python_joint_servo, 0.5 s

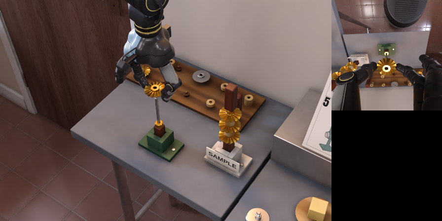R joints 29 53 3 119 -19 8 -100, 533 -236 1087, 0 0 -100, -1 100 0, 48, tips 0 -37 176, 30 94 176, 0 34 178, -30 95 176. Torso joints 910. Camera -74 -903 1952, 48 50 -73, 68 -73 -6
arm.servo_j([0.514, 0.928, 0.058, 2.083, -0.324, 0.138, -1.737])
arm.gripper.move(0.048)
arm.move_thumb(0.000, -0.037, 0.176)
arm.move_index(0.030, 0.094, 0.176)
arm.move_middle(0.000, 0.034, 0.178)
arm.move_ring(-0.030, 0.095, 0.176)
torso.move(0.910)

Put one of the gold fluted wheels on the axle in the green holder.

arm.servo_j([0.510, 0.945, 0.052, 2.076, -0.327, 0.126, -1.733])
arm.gripper.move(0.033)
arm.move_thumb(0.000, -0.030, 0.174)
arm.move_middle(0.000, 0.021, 0.175)
arm.move_ring(-0.030, 0.095, 0.177)
